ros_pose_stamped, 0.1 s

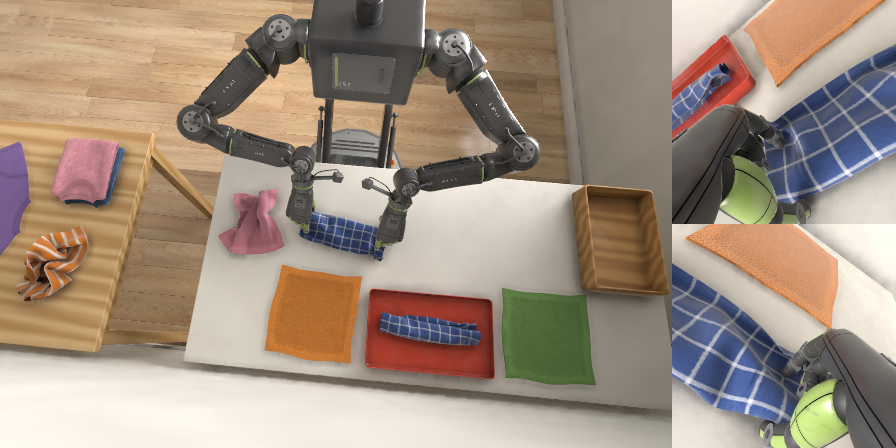R 434 -120 15, 1 9 -100, 99 -12 0, 31, tips 15 16 125, 15 81 126, 6 43 74, -10 40 66, -21 39 60. L 463 102 14, -1 -8 -100, -99 12 0, 38, tips 15 -12 124, 15 -88 126, 6 -44 74, -10 -40 66, -21 -39 59. Base. Camera 776 -4 1125, -29 -3 -96, -10 99 0
right_pose: {position: {x: 0.4341, y: -0.1201, z: 0.0147}, orientation: {x: -0.749, y: -0.661, z: -0.033, w: 0.029}}
right_gripper: {position: 0.0309}
right_thumb: {thumb_x: 0.0150, thumb_y: 0.0161, thumb_z: 0.1246}
right_index: {index_x: 0.0146, index_y: 0.0807, index_z: 0.1256}
right_middle: {middle_x: 0.0061, middle_y: 0.0433, middle_z: 0.0742}
right_ring: {ring_x: -0.0096, ring_y: 0.0398, ring_z: 0.0659}
right_little: {little_x: -0.0210, little_y: 0.0389, little_z: 0.0599}
left_pose: {position: {x: 0.4629, y: 0.1023, z: 0.0145}, orientation: {x: 0.661, y: -0.749, z: 0.027, w: 0.032}}
left_gripper: {position: 0.0384}
left_thumb: {thumb_x: 0.0152, thumb_y: -0.0123, thumb_z: 0.1245}
left_index: {index_x: 0.0151, index_y: -0.0876, index_z: 0.1257}
left_middle: {middle_x: 0.0064, middle_y: -0.0439, middle_z: 0.0742}
left_ring: {ring_x: -0.0098, ring_y: -0.0400, ring_z: 0.0661}
left_little: {little_x: -0.0211, little_y: -0.0394, little_z: 0.0591}
base: {forward: 0.0000, left: 0.0000, turn_left: 0.000}

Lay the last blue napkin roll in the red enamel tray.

right_pose: {position: {x: 0.4329, y: -0.1202, z: 0.0122}, orientation: {x: -0.749, y: -0.661, z: -0.029, w: 0.032}}
right_gripper: {position: 0.0250}
right_thumb: {thumb_x: 0.0150, thumb_y: 0.0201, thumb_z: 0.1245}
right_index: {index_x: 0.0146, index_y: 0.0757, index_z: 0.1256}
right_middle: {middle_x: 0.0061, middle_y: 0.0433, middle_z: 0.0743}
right_ring: {ring_x: -0.0097, ring_y: 0.0406, ring_z: 0.0656}
right_little: {little_x: -0.0208, little_y: 0.0388, little_z: 0.0600}
left_pose: {position: {x: 0.4628, y: 0.1029, z: 0.0124}, orientation: {x: 0.662, y: -0.749, z: 0.025, w: 0.032}}
left_gripper: {position: 0.0170}
left_thumb: {thumb_x: 0.0162, thumb_y: -0.0303, thumb_z: 0.1225}
left_index: {index_x: 0.0161, index_y: -0.0686, index_z: 0.1247}
left_middle: {middle_x: 0.0064, middle_y: -0.0439, middle_z: 0.0711}
left_ring: {ring_x: -0.0098, ring_y: -0.0400, ring_z: 0.0631}
left_little: {little_x: -0.0211, little_y: -0.0394, little_z: 0.0571}
